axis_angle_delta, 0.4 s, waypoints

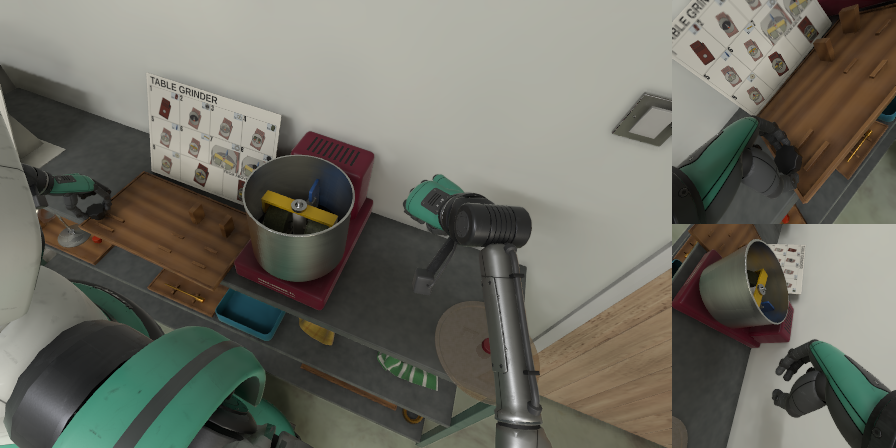R 482 -330 361, 53 -21 -82, 36 93 -1, 20, tips 15 30 124, 24 64 125, 6 64 125, -10 41 66, -21 39 59. L 326 500 49, 1 0 -100, -97 25 -1, 40, tips 15 -20 124, 24 -74 125, 6 -74 125, -10 -40 63, -21 -40 56. Base. Camera 39 -325 833, 58 23 -78, 46 -89 8

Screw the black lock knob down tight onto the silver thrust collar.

right position: 0.0 0.0 0.0; gripper: 2.0; thumb: 0.0 0.0 0.0; index: 0.1 0.0 0.0; ring: 0.0 0.0 0.0; little: 0.0 0.0 -0.1
left position: 3.4 -2.9 6.9; rotation: -0.27 -0.86 0.44 9.1; gripper: 2.4; thumb: 0.1 -1.4 -0.2; index: -0.1 0.8 -0.1; middle: 0.0 0.8 -0.1; ring: 0.0 0.0 -0.4; little: 0.0 0.0 -0.3
base: 0.0 0.0 0.0
